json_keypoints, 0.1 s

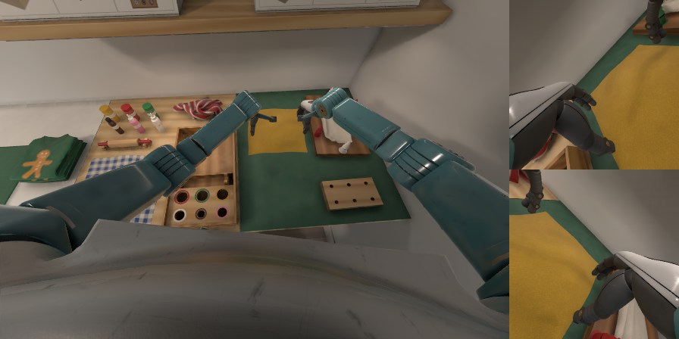R 649 -148 47, 1 0 -100, 98 20 1, 76, tips 15 1 125, 21 92 126, 4 92 126. L 619 62 47, 1 0 -100, -100 -8 -1, 75, tips 15 -2 125, 21 -92 126, 4 -92 125. Base. Camera 124 6 603, 45 4 -89, 10 -100 0
{"right": {"points": [647.8, -148.0, 167.0, 601.7, -157.6, 46.6, 695.9, -138.3, 47.4], "thumb": [14.7, 0.9, 124.9], "index": [21.3, 91.9, 125.8], "middle": [3.9, 92.2, 125.7]}, "left": {"points": [618.2, 62.2, 166.8, 571.6, 58.4, 46.5, 666.7, 66.2, 47.2], "thumb": [15.0, -1.6, 124.5], "index": [21.3, -92.1, 125.5], "middle": [3.8, -91.9, 125.0]}, "base": [0.0, 0.0, 0.000]}

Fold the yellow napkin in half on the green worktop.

{"right": {"points": [646.8, -148.1, 163.0, 600.7, -157.7, 42.6, 694.9, -138.4, 43.4], "thumb": [14.7, 1.0, 124.9], "index": [21.3, 92.1, 125.8], "middle": [3.9, 92.4, 125.7]}, "left": {"points": [617.3, 62.1, 162.8, 570.7, 58.3, 42.5, 665.5, 66.1, 43.2], "index": [21.2, -91.9, 125.4], "middle": [3.8, -92.1, 125.0]}, "base": [0.0, -0.1, 0.000]}
